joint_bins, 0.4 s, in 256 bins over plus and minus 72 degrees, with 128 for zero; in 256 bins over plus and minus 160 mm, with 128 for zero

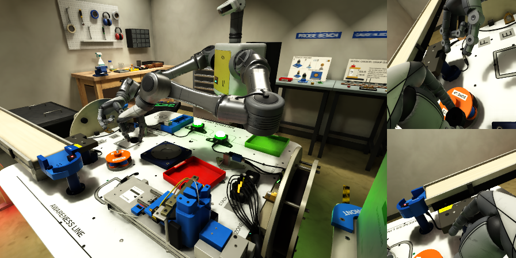R joints 67 20 -69 88 35 -36 105, 687 222 134, -12 78 -62, 99 15 0, 25, tips 14 22 134, 16 79 135, 7 47 80, -11 44 71. L joints 33 71 -33 124 59 -65 34, 603 326 112, -1 0 -100, -93 36 1, 14, tips 15 -29 134, 16 -71 135, 7 -48 68, -11 -46 60. Torso joints 712. Base. Camera 563 1048 450, -24 -88 -40, -97 26 0

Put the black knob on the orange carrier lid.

127 128 129 128 127 128 128 62 128 128 128 128 128 128 128 128 128 128 128 128 139 114 122 116 111 112 152 0 128 128 128 128 128 128 128 128 128 128 128 128 128 128 128 128
